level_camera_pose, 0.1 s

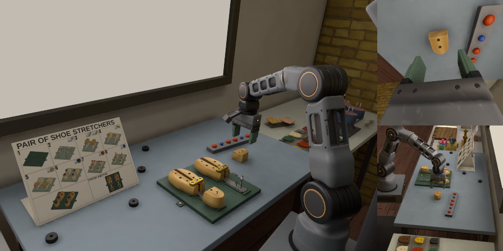R 248 497 1071, 0 100 0, -68 0 73, 71. Base. Camera 600, 2 40 92, 100 -5 0
R562624518500600500432500573071 B500500500

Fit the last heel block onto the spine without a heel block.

R562631518500600500432500573071
